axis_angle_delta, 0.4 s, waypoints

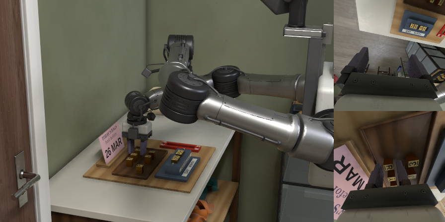R 681 -196 46, 0 0 -100, -100 3 0, 34. L 479 3 297, 0 0 -100, 0 -100 0, 94. Camera 91 1529 815, 25 -91 -32, -96 -27 1

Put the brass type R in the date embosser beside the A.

right position: 0.0 0.0 -0.1; rotation: 0.02 -0.94 0.34 0.1; gripper: 1.4
left position: 0.0 0.0 0.0
